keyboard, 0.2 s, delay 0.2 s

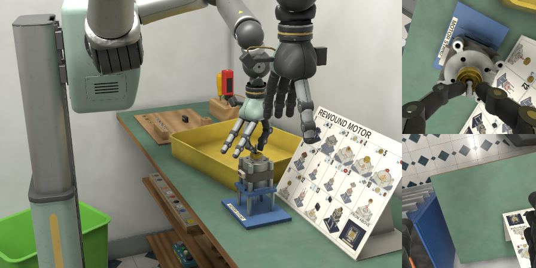R 157 300 931, 0 100 0, -21 0 98, 126, tips 0 -75 145, 23 74 147, 0 74 147, -23 74 147. L 138 525 1408, 0 100 0, 75 0 66, 10, tips 0 16 144, 23 -102 130, 0 -11 144, -23 -102 130. Base. Camera 1528, -1 32 95, 100 3 0

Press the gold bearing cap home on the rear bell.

L> f7 z6 thumb 0 15 7 index 0 -3 -3 middle 0 -25 12 ring 0 -3 -3
